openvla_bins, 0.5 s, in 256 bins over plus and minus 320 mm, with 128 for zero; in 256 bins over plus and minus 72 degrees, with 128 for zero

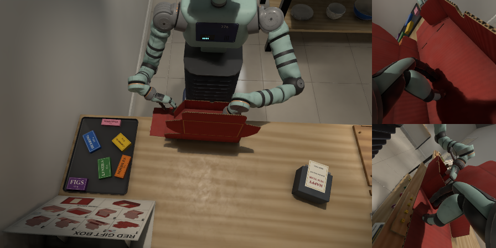R -80 -72 1187, 25 60 76, 92 8 -37, 30, tips 13 18 104, 18 60 105, 3 60 105. L 151 19 1150, 14 53 83, 97 -23 -2, 30, tips 13 -18 105, 18 -59 105, 4 -61 105. Base. Camera 1924, -3 -44 -90

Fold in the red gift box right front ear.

159 136 123 149 127 116 94 128 128 128 128 128 128 128 128 128 128 128 128 128 128 128 109 128 128 128 128 128 128 128 128 128 128 128 128
